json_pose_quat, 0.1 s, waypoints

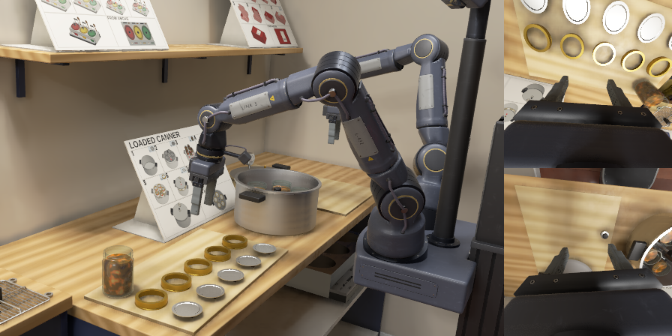R 431 -338 232, 0 0 -100, -17 99 0, 76. L 491 384 161, 11 2 -99, -19 98 0, 74. Base. Camera -241 1505 613, 46 -85 -25, -87 -49 7
{"right": {"position": [0.431, -0.338, 0.232], "rotation": [0.001, 0.086, -0.996, -0.001], "gripper": 0.076}, "left": {"position": [0.491, 0.384, 0.161], "rotation": [0.055, -0.097, 0.994, 0.004], "gripper": 0.074}, "base": [0.000, 0.000, 0.000]}

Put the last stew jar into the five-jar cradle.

{"left": {"position": [0.500, 0.441, 0.156], "rotation": [0.058, -0.100, 0.993, 0.006]}}
